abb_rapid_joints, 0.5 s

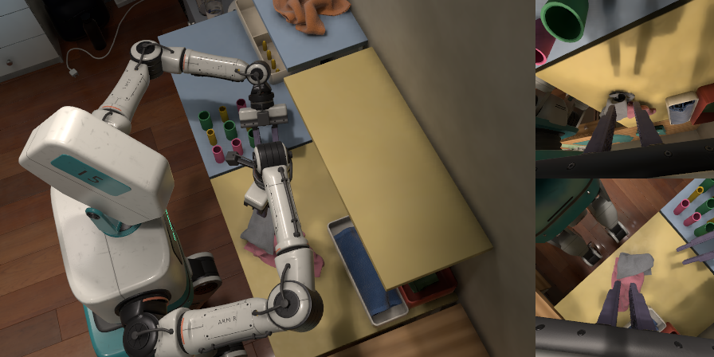R joints 111 18 -89 98 118 -90 -48, 366 -4 247, -12 8 -99, 77 64 -4, 17. L joints 72 59 -81 90 -54 75 -84, 434 182 99, -20 -69 -70, 96 -28 0, 34. Torso joints 302. Base. Camera 267 -600 1515, 9 46 -88, 93 -35 -9
T_ROB_R: MoveAbsJ [111.0,17.9,-89.3,98.2,118.1,-90.5,-48.0], vmax, fine, tool0;
T_ROB_R: g_MoveTo 17.0;
T_ROB_L: MoveAbsJ [72.0,58.9,-80.6,90.2,-53.7,74.9,-83.8], vmax, fine, tool0;
T_ROB_L: g_MoveTo 33.7;
Set_torso [302.2];
Set_base [0.0,0.0,0.0];

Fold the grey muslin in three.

T_ROB_R: MoveAbsJ [111.6,20.9,-92.9,102.2,118.5,-86.3,-31.4], vmax, fine, tool0;
T_ROB_R: g_MoveTo 21.0;
T_ROB_L: MoveAbsJ [72.2,58.5,-80.8,90.1,-54.1,75.0,-83.3], vmax, fine, tool0;
Set_base [0.2,0.0,0.0];
